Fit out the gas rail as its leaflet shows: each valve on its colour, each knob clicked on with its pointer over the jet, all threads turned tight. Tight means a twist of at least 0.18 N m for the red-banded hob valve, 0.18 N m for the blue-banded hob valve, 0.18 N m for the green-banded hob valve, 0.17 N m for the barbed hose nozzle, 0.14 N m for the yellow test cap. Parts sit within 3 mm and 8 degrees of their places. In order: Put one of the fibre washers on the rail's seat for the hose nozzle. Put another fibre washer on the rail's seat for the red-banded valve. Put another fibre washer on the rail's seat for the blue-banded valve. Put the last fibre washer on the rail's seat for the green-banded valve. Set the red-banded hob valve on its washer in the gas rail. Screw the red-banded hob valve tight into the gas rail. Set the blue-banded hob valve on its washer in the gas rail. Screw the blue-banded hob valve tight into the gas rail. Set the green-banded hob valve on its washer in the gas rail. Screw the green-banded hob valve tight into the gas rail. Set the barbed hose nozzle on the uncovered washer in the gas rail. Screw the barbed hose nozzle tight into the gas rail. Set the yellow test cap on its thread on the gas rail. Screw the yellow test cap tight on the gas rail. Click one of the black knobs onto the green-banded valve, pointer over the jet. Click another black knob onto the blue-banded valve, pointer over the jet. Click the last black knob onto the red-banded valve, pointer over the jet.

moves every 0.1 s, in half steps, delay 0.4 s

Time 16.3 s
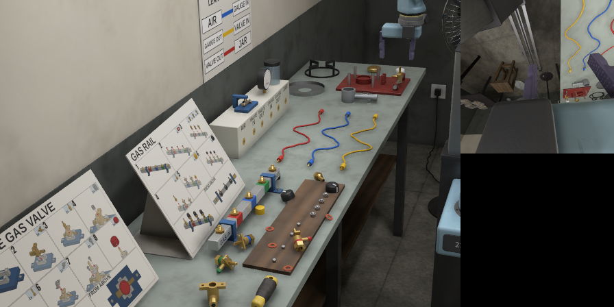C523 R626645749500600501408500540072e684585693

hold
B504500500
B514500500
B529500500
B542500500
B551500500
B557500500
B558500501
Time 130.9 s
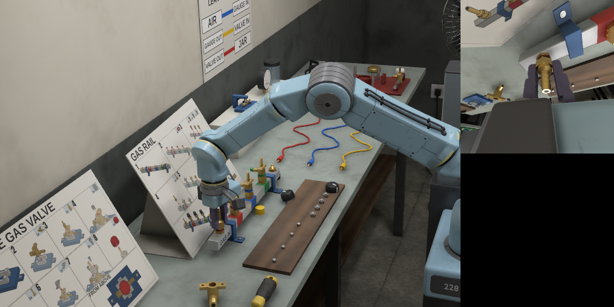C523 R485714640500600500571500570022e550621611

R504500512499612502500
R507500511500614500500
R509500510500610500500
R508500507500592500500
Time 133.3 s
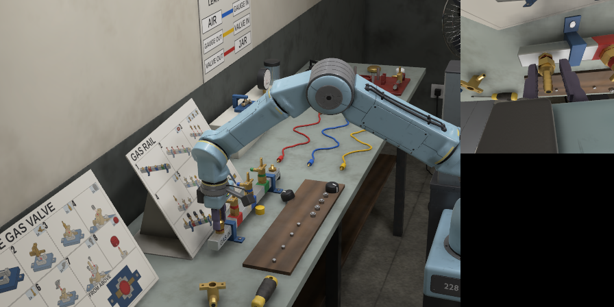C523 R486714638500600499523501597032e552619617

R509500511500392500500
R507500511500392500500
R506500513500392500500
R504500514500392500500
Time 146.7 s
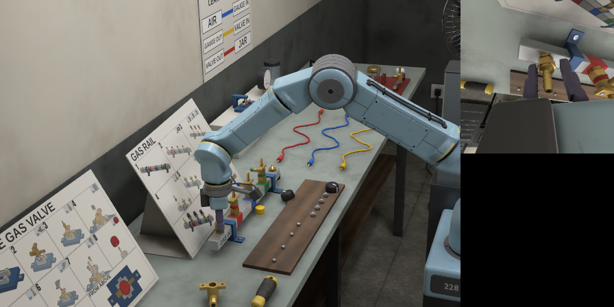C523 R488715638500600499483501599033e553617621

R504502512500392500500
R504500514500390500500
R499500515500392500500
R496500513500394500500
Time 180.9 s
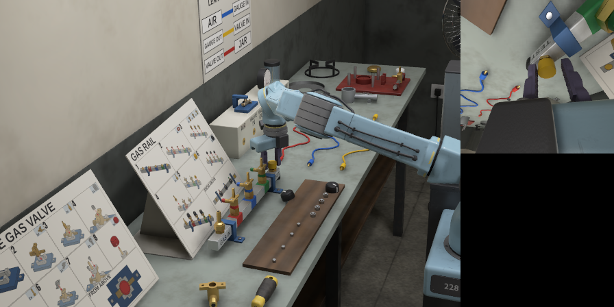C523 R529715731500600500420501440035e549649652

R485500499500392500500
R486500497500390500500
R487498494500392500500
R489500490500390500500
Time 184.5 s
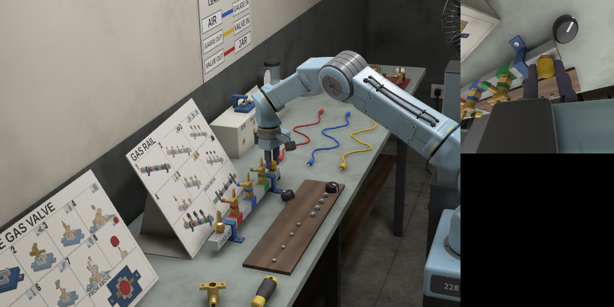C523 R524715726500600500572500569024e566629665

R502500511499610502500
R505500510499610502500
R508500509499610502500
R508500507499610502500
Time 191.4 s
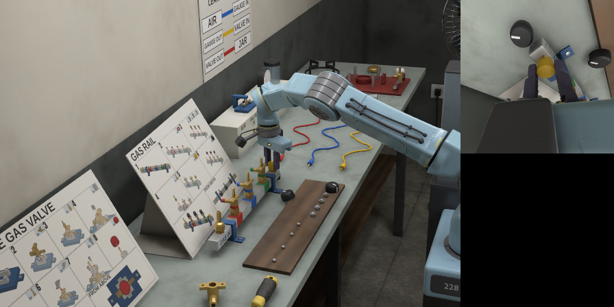C523 R524716731500600500555500416025e556640659

R509500492499610502500
R508500490499610502500
R506500489500610500500
R504500489499604502500e480532478
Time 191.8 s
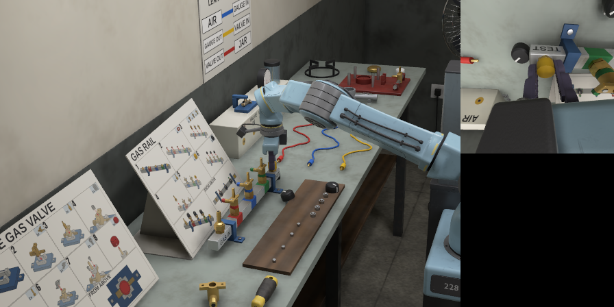C523 R527716731500600500466500406025e552645655

R501500490499588502500
R499500491499560502510
R501500498499512502500
R501500503500464500500
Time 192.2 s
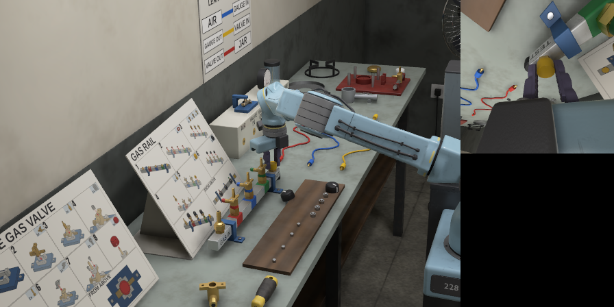C523 R529716730501600500412501452025e549649652

R499500508500424500500
R497500514500398500500
R493500515500388500500
R492500512500386500500
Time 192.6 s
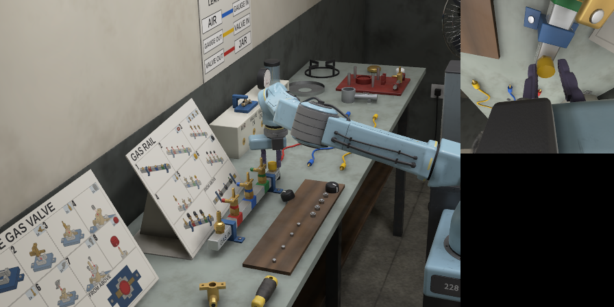C523 R529716729500600500400500492035e546653649

R490500509500390500500
R487500506500392500500
R486500504500392500500
R485500499502390501500
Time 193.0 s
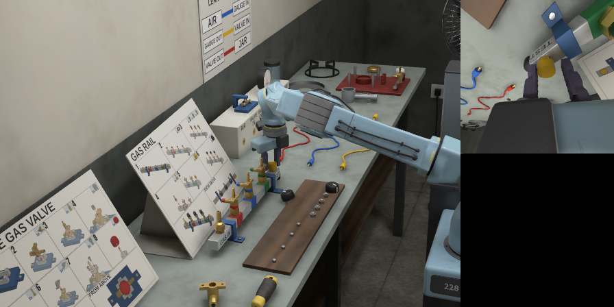C523 R528716731500600500427500432035e550648653

R487500496502390501500
R485500493500390500500
R488500492501392498500
R491500489501390498500
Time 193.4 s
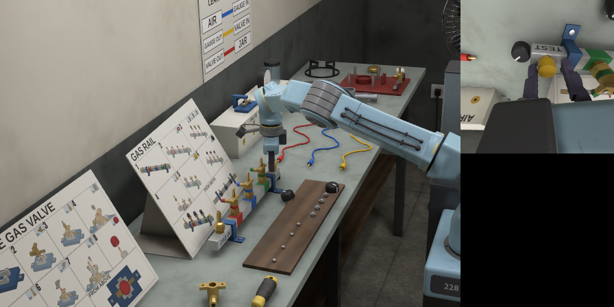C523 R526716732500600500501500400035e554643658

R494498485500390500500
R496500486500388500500
R498500487500392500500
R501500485500390500500
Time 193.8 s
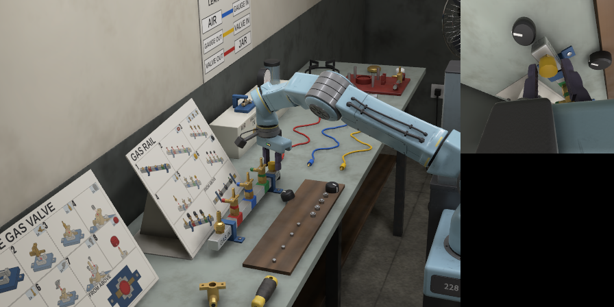C523 R523716731500600500574500433035e557640661

R506498487502390501500
R509500486502390501500
R510500489501392498500
R511500491501390498500
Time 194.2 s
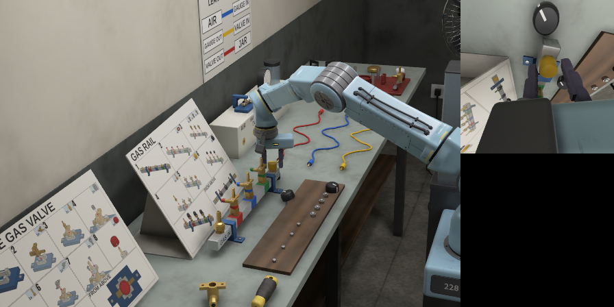C523 R521716728500600500598501519035e562633663

R515500494500392500500
R516500497500392500500
R515500501500390500500
R513500506500394500500
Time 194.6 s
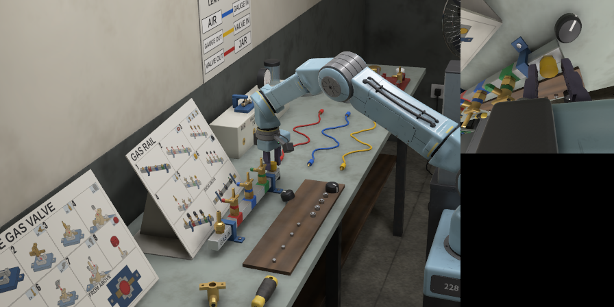C523 R523716725500600500552500585035e568628666

R510500508500416500500
R504500506500442500465
R499500502500490500500
R496502499500536500500
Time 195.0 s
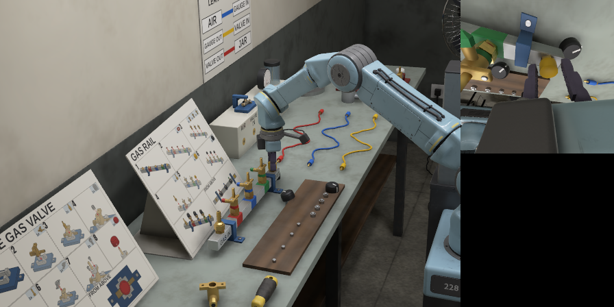C523 R526716724500600500482501598035e573626670

R492500497500572500500
R491500497500596500500
R488500498500608500500
R487500500500610500500
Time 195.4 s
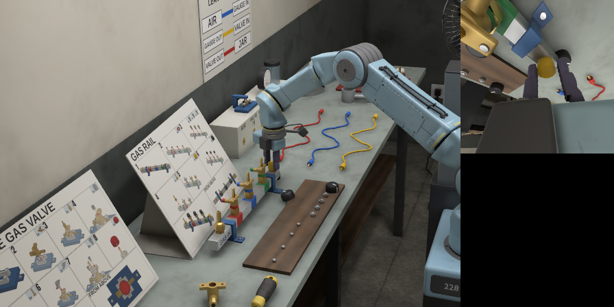C523 R527716726501600500445501583026e576626673

R489500502500608500500
R490500505499608502500
R491500508499608502500
R491500508500608500500
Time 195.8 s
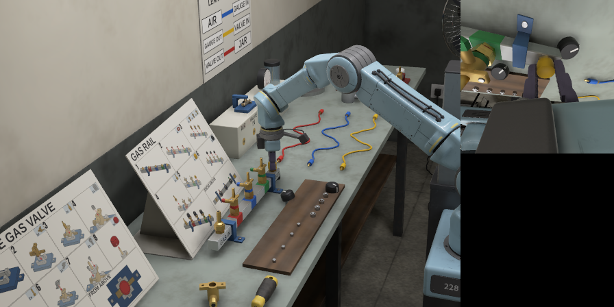C523 R525716725500600500516500599024e569628668

R495500509500608500500
R497500509499608502500
R499500510499608502500
R501500511499606502500
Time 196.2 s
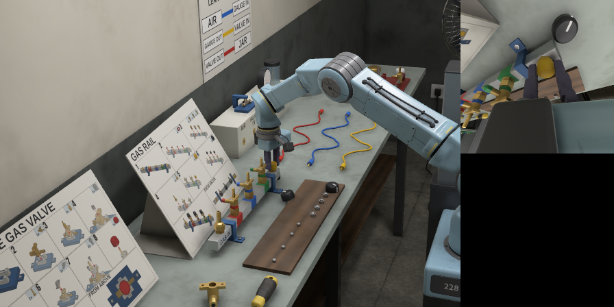C523 R523716726500600500577500564024e565631665

R503500509499608502500
R504500508499608502500
R506500506499608502500
R507500504499608502500
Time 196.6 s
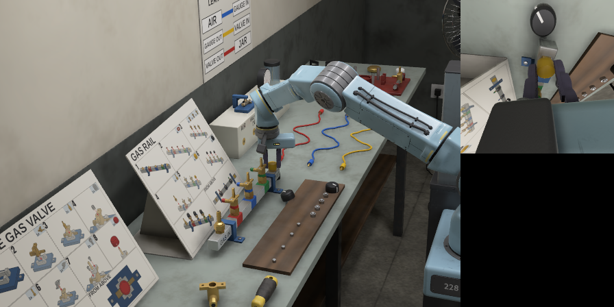C523 R523716729500600500599500488024e560635662

R509500503499608502500
R508500501499602502500
R506500500499584502500
R504500499499562502500
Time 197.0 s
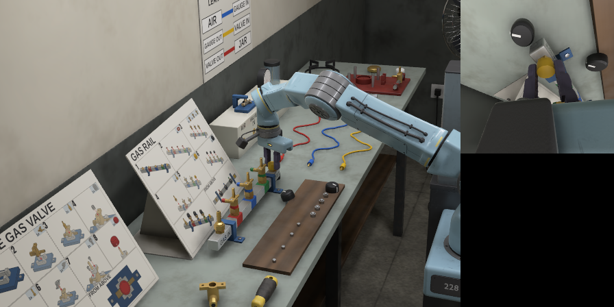C523 R524716731500600500560500420024e557640660

R501500498500534500500
hold
hold
R501500496499538502500e491510490
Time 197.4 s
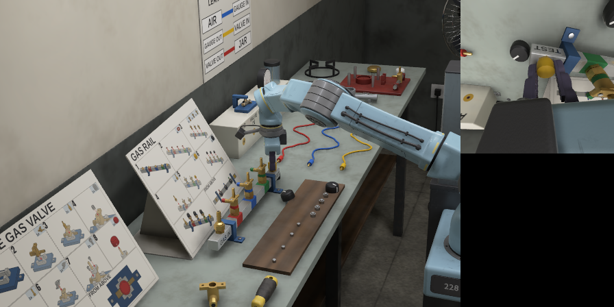C523 R526716731500600500486500401024e553644656

R506500496499572502500
R503500497500554500500
R499500497500520500500
hold
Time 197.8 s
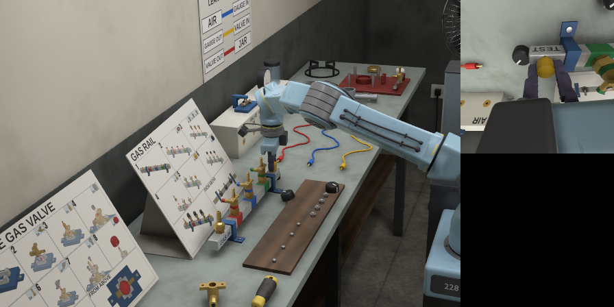C523 R527716731500600500473500404024e552645655

hold
R501500496500540500500
R504500493500572500500
R502500494500556500500
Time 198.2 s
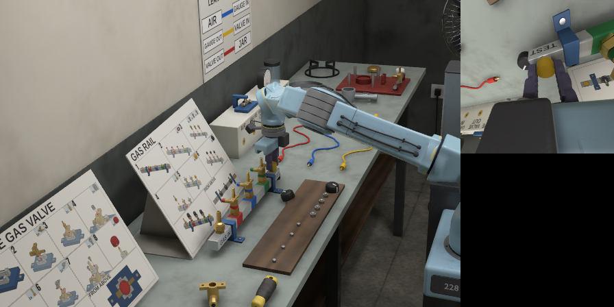C523 R528716731500600501445501417024e551647654

hold
hold
hold
R500500500500500500500
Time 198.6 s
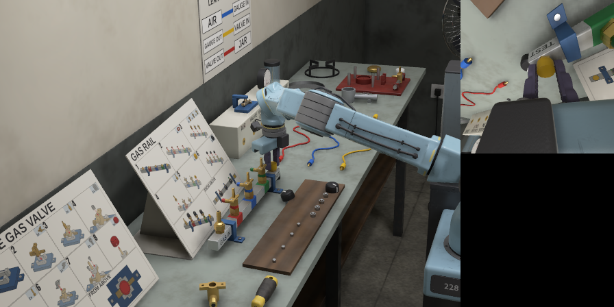C523 R528716731501600501426501433025e550648653

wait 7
R500500500500500500512
hold
hold
hold
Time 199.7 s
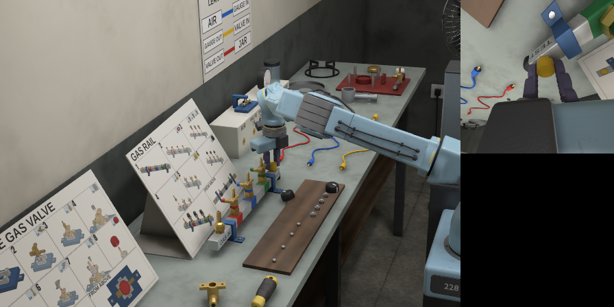C523 R528716731501600501420501440025e549649652

hold
R503494499500500500500
R504482501497504501509
R508454509497516501500
R513444523500530500511
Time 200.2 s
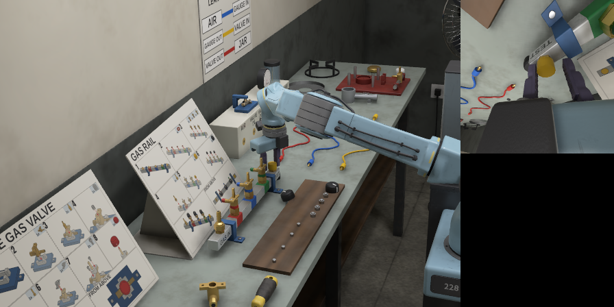C523 R528716731501600501420501440037e549649652

R516484546500554500500
R517536556500566500500
R512562540498552499500
R506556513500530500500
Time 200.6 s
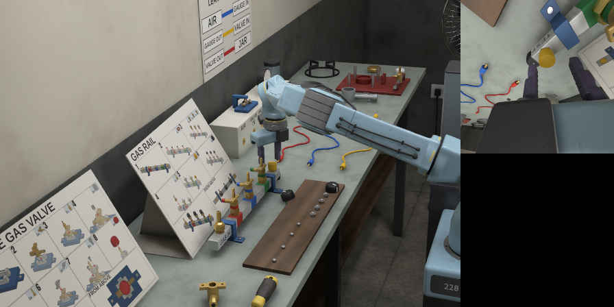C523 R529709732500600500415500448048e550647653

R501538503500514500500
R500522500
R502508501
hold
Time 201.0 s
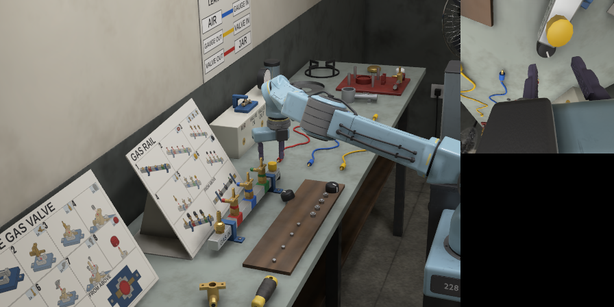C523 R532716741500600499401500484049e553654662

hold
R502506501
R504516499
R505526497501500498500
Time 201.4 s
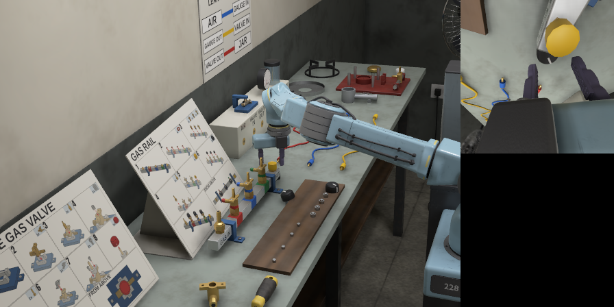C523 R532720741500600500401500488049e553658662

R503532497
R501530498
R498522499
R496514499
R498508499500500500460
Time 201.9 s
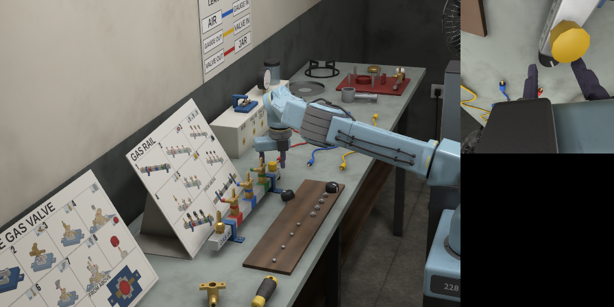C523 R533723741501600500401501488049e552659662

R497504501500500500460
R497500501500500500460
R498500499500500500463
hold
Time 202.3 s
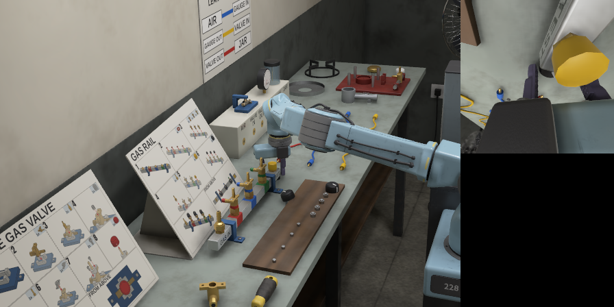C523 R533728740501600500401501488049e552662662

hold
hold
hold
hold
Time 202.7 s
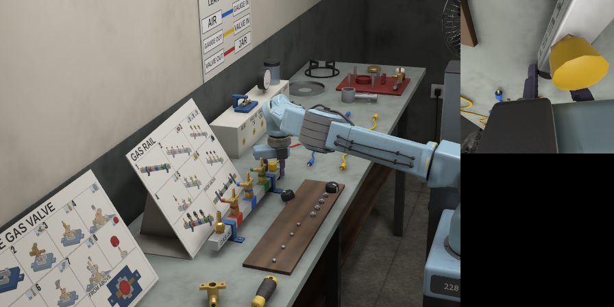C523 R532729740501600500401501488037e552663662

hold
R501494504
R504484508500498500500
R507452511500492500500
R505418510500482500500
R499392497499464502500
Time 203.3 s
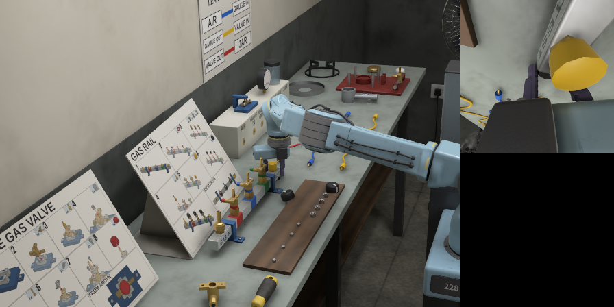C523 R532728740501600500401501488036e552663662

R490386480499450502500
R475394449500442500500
R463414422500438500500e484428429
R455448402500440500500
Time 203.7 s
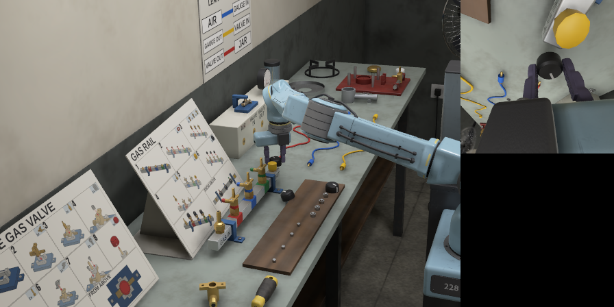C523 R533716742501600500402501478036e554656663

R455476396500446500500
R462498413499460497500
R470512437499474497500
R485518470500488500500
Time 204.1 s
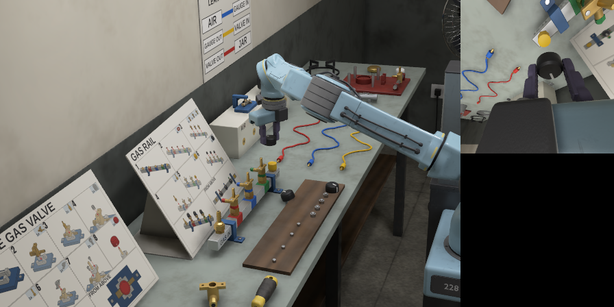C523 R526694727499600500425500434036e552636649

R495514490
R500508500
hold
hold
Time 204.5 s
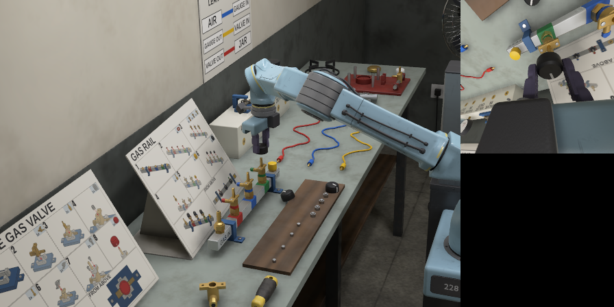C523 R520695713500600500441500419036e550632638

hold
R503504499
R505506497
hold
hold
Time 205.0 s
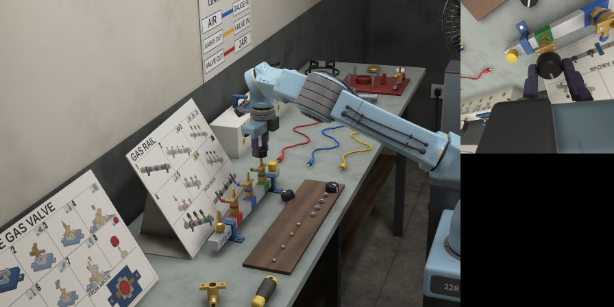C523 R519696713500600500441500419036e549632637

hold
R500502500
R500508500
R500510500
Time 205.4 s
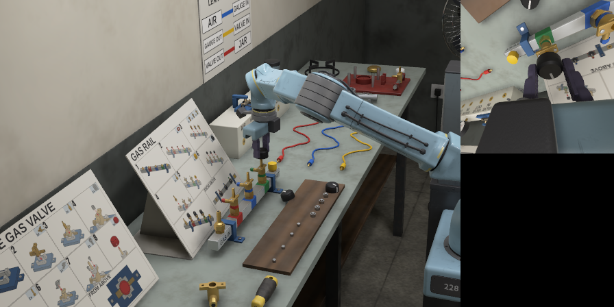C523 R520697713500600500441500419036e549632636

R500510500
R500512500
R500516500
R500520500
R500516500
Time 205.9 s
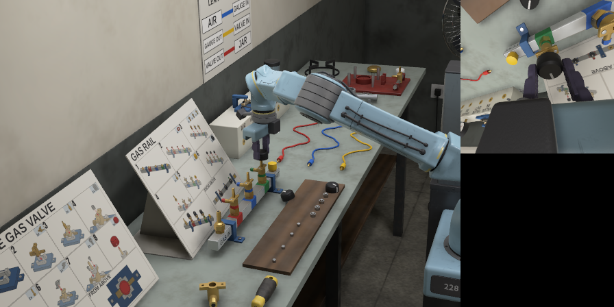C523 R520698713500600500441500419036e549633637

R500510500
R500516500
R500520500
R501524498
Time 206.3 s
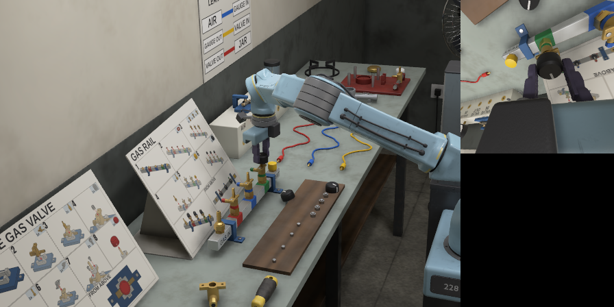C523 R520701713500600500441500419036e548634637

R501526498
R500502500
hold
hold
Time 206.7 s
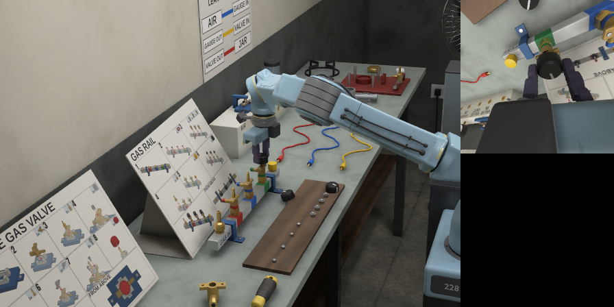C523 R520701713499600500441500419036e548635637

hold
hold
hold
R501498498
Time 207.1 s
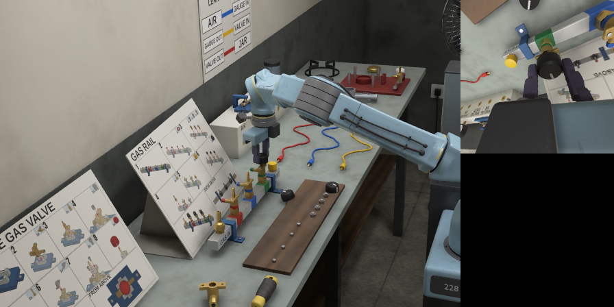C523 R520701713500600500441500419036e548635637

R501496498
R501494498
hold
hold
R500500500
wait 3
R501500498500500500512
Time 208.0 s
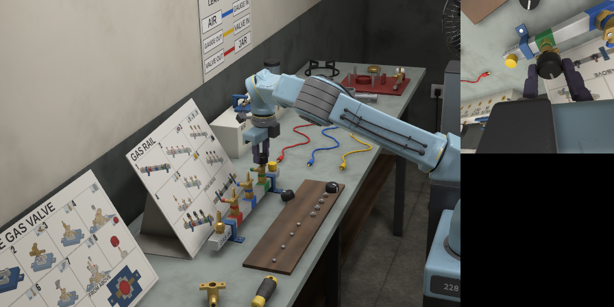C523 R520701713500600500441500419036e548634637

hold
hold
hold
R500496500
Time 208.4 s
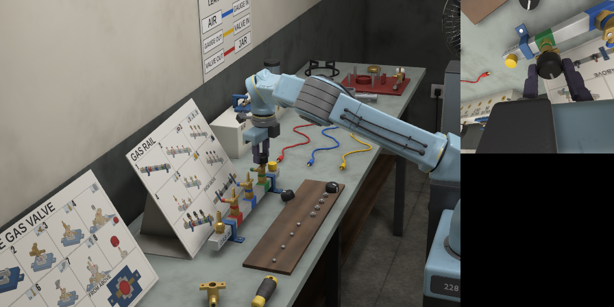C523 R520701713500600500441500419036e548634637

R502488501
R509476503500496500500
R530462506500486500500
R559466507500470500500
R590494507500448500500
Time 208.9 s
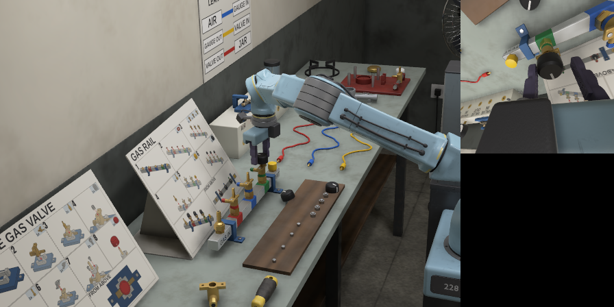C523 R520701713500600500441500419048e548634637

R609526507498432499500
R615546509499424497500
R614554507501422498500
R606562506500426500500
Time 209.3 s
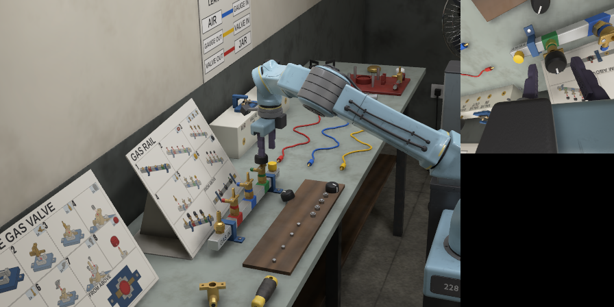C523 R527694714500600500451500413048e551627637

R587566504500438500500
R560564503501458498500
R529550501501476498500
R510532501
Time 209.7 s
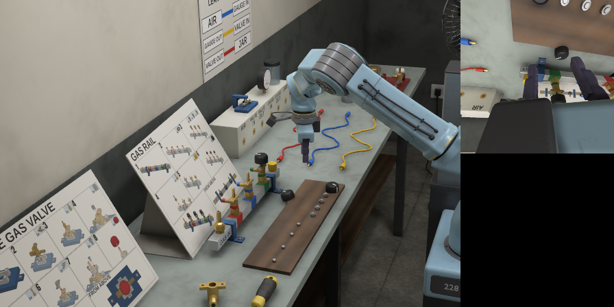C523 R551703715500600500503500400048e560616641

R502516501
R500506500
hold
hold
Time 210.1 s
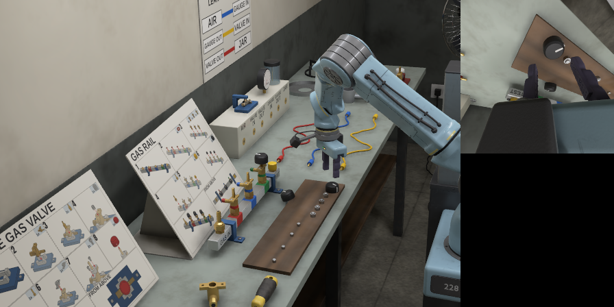C523 R564715716500600500537500407048e565616649

hold
R499510496
R499522491
R499532489
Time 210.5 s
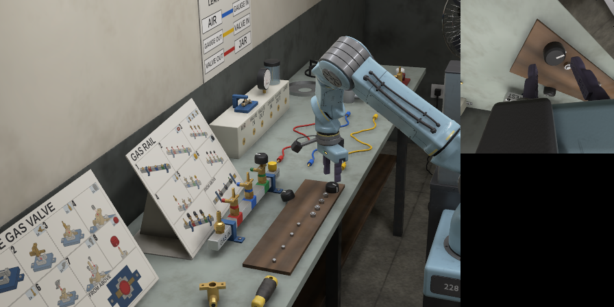C523 R564718716501600500537500407048e564617650

R501534490
R503526492
R501514496500500500460
R501504498499500502460
R501502498500500500460
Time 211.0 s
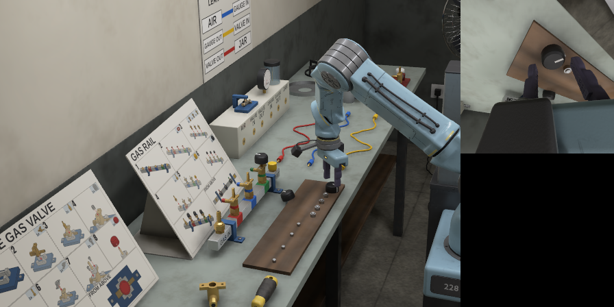C523 R564722714501600500537500407048e563619651

R503500499500500500460
hold
R500500500
hold
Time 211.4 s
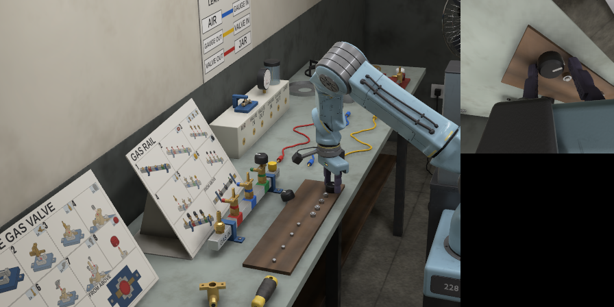C523 R565726713500600500537500407040e563620651

hold
hold
R500494500
R498484499500496500500
